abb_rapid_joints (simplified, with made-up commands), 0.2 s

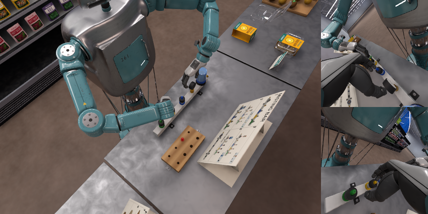R joints 76 32 -88 91 111 -70 -75, 391 -75 137, 0 1 -100, -58 81 1, 44, tips 15 17 124, 21 76 125, 4 76 125. L joints 78 51 -88 108 106 -58 -51, 390 139 165, 0 1 -100, 15 99 1, 65, tips 15 -7 124, 21 -86 125, 4 -87 125. Torso joints 400. Base. Camera 775 -449 1049, -39 35 -85, 76 64 -9
T_ROB_R: MoveAbsJ [76.3,32.0,-87.8,91.2,111.3,-70.2,-74.6], v10, fine, tool0;
T_ROB_R: g_MoveTo 44.5;
T_ROB_R: Set_thumb [14.9,16.8,124.1];
T_ROB_R: Set_index [20.7,76.1,125.2];
T_ROB_R: Set_middle [4.3,76.4,124.7];
T_ROB_L: MoveAbsJ [78.4,51.0,-87.6,108.0,105.6,-58.1,-50.8], v10, fine, tool0;
T_ROB_L: g_MoveTo 64.6;
T_ROB_L: Set_thumb [15.4,-7.0,124.3];
T_ROB_L: Set_index [20.9,-86.4,125.2];
T_ROB_L: Set_middle [3.9,-86.8,125.0];
Set_torso [400.5];
Set_base [0.0,0.0,0.0];

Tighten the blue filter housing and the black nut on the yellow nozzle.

T_ROB_R: MoveAbsJ [78.4,24.7,-89.4,83.3,114.2,-80.4,-89.5], v200, fine, tool0;
T_ROB_R: g_MoveTo 44.0;
T_ROB_R: Set_thumb [15.0,16.9,124.1];
T_ROB_R: Set_index [20.7,76.3,125.2];
T_ROB_R: Set_middle [4.3,76.5,124.7];
T_ROB_L: MoveAbsJ [80.4,57.3,-90.4,115.3,97.2,-49.6,-31.5], v150, fine, tool0;
T_ROB_L: g_MoveTo 64.9;
T_ROB_L: Set_thumb [15.7,-6.8,124.2];
T_ROB_L: Set_index [20.9,-86.6,125.2];
T_ROB_L: Set_middle [3.9,-87.4,125.2];
